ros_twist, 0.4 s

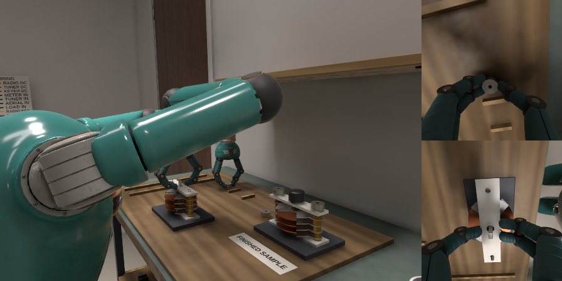R 350 22 98, 0 2 -100, -100 -1 0, 25, tips 0 -24 130, 12 19 131, -12 19 131. L 594 159 34, -1 0 -100, 97 -25 0, 19, tips 0 17 145, 12 -19 146, -12 -18 146. Base. Camera 40 -736 346, 47 87 -15, 87 -48 -4

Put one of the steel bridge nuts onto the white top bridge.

right_twist: {linear: {x: 0.027, y: -0.020, z: 0.067}, angular: {x: 0.00, y: 0.00, z: 0.00}}
right_gripper: {position: 0.035}
right_thumb: {thumb_x: 0.000, thumb_y: -0.014, thumb_z: 0.002}
right_index: {index_x: 0.000, index_y: 0.020, index_z: 0.001}
right_middle: {middle_x: 0.000, middle_y: 0.020, middle_z: 0.002}
left_twist: {linear: {x: -0.095, y: -0.030, z: 0.081}, angular: {x: 0.00, y: 0.00, z: 0.58}}
left_gripper: {position: 0.004}
left_thumb: {thumb_x: 0.000, thumb_y: -0.003, thumb_z: 0.000}
left_index: {index_x: 0.000, index_y: 0.003, index_z: 0.000}
left_middle: {middle_x: 0.000, middle_y: 0.002, middle_z: -0.001}
cmd_vel: {linear: {x: 0.000, y: 0.000}, angular: {z: 0.000}}
